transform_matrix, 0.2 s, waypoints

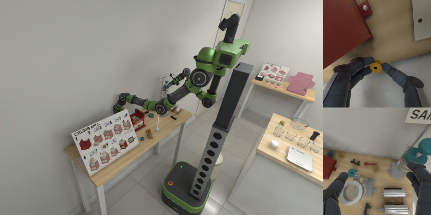R 504 -160 273, 64 9 -76, 14 -99 0, 121, tips 0 -70 145, 12 69 146, -12 69 147. L 692 299 59, 1 -18 -98, 62 77 -14, 15, tips 0 17 145, 12 -14 146, -12 -16 146. Base. Camera -185 1181 981, 40 -75 -53, -84 -53 11
right matrix: 0.755 0.141 0.640 0.504 0.107 -0.990 0.092 -0.160 0.647 -0.001 -0.763 0.273; gripper: 0.121; thumb: 0.000 -0.070 0.145; index: 0.012 0.069 0.146; middle: -0.012 0.069 0.147
left matrix: -0.787 0.617 0.015 0.692 0.604 0.775 -0.185 0.299 -0.125 -0.136 -0.983 0.059; gripper: 0.015; thumb: 0.000 0.017 0.145; index: 0.012 -0.014 0.146; middle: -0.012 -0.016 0.146
base: 0.000 0.000 0.000

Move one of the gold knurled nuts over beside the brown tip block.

right matrix: 0.755 0.141 0.640 0.503 0.107 -0.990 0.092 -0.160 0.647 0.000 -0.763 0.273; thumb: 0.000 -0.071 0.145; middle: -0.012 0.069 0.146
left matrix: -0.779 0.626 0.030 0.680 0.610 0.768 -0.193 0.280 -0.144 -0.132 -0.981 0.107; gripper: 0.000; thumb: 0.000 0.005 0.140; index: 0.012 -0.005 0.143; middle: -0.012 -0.005 0.142
